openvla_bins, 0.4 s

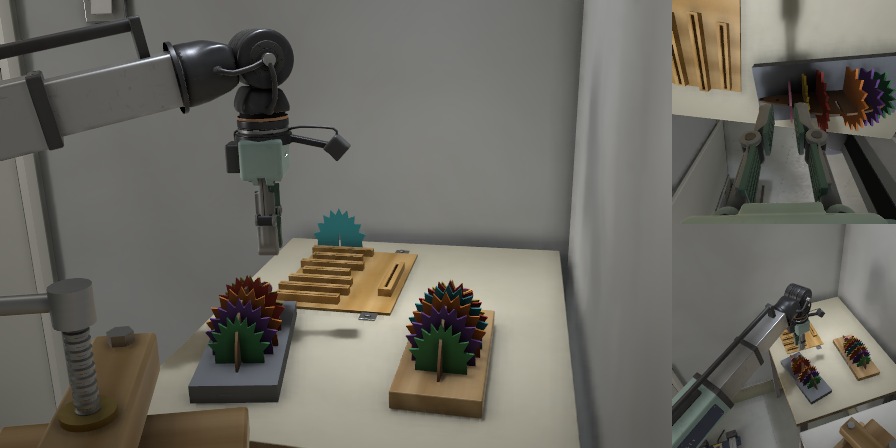R -85 20 912, 3 96 28, -7 28 -96, 20. Base. Camera 401, -3 -96 -28

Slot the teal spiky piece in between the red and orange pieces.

150 107 198 128 136 131 53 128 128 128
